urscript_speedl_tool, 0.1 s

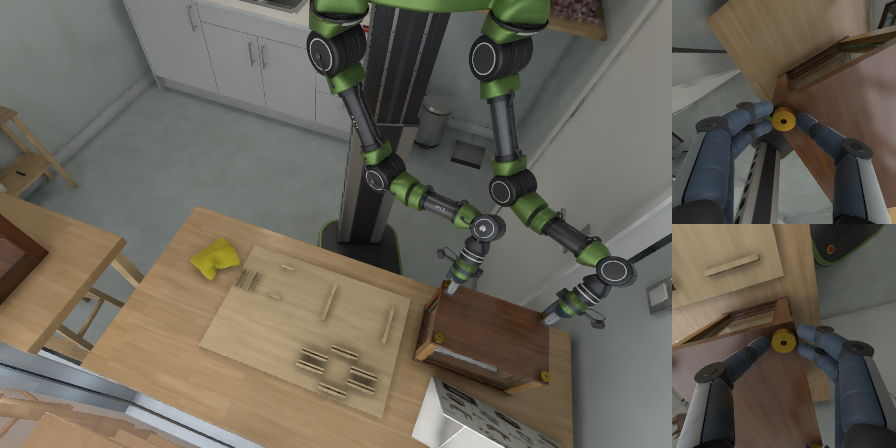R 410 969 436, 0 100 1, 49 -1 87, 30, tips 0 -24 145, 12 23 147, -12 23 147. L 684 969 337, 0 100 1, -81 1 -59, 24, tips 0 21 144, 12 -20 146, -12 -20 146. Base. Camera 2038, 5 83 55, 100 -6 0

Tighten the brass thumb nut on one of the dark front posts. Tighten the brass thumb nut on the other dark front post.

speedl(in_tool([0.000, 0.000, 0.000, -0.02, -0.03, -1.78]), a=5) # right
rq_move(194) # right
set_thumb([0.000, 0.000, 0.000]) # right
set_index([0.000, 0.000, 0.000]) # right
set_middle([0.000, 0.000, 0.000]) # right
speedl(in_tool([0.000, 0.000, 0.000, 0.01, -0.02, -1.78]), a=5) # left
rq_move(207) # left
set_thumb([0.000, 0.000, 0.000]) # left
set_index([0.000, 0.000, 0.000]) # left
set_middle([0.000, 0.000, 0.000]) # left
set_base([0.000, 0.000, 0.00])
